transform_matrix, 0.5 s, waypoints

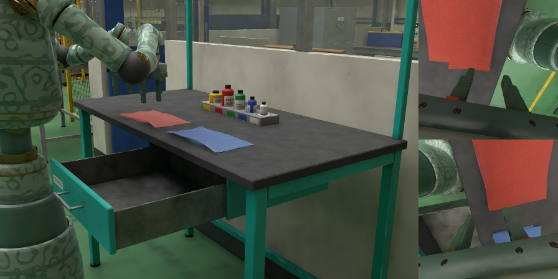R 428 -138 961, 0 0 -100, 100 3 0, 50. L 420 75 962, 0 0 -100, -100 -2 0, 49. Base. Camera -307 -1533 1242, 56 79 -26, 82 -58 0
right matrix: -0.032 0.999 0.004 0.428 0.999 0.032 -0.003 -0.138 -0.003 0.004 -1.000 0.961; gripper: 0.050
left matrix: 0.018 -1.000 -0.003 0.420 -1.000 -0.018 0.000 0.075 0.000 0.003 -1.000 0.962; gripper: 0.049
base: 0.000 0.000 0.000

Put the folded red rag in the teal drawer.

right matrix: -0.049 0.999 0.008 0.431 0.999 0.049 0.004 -0.138 0.004 0.009 -1.000 0.873
left matrix: 0.058 -0.998 0.005 0.417 -0.998 -0.058 0.002 0.071 -0.002 -0.005 -1.000 0.873
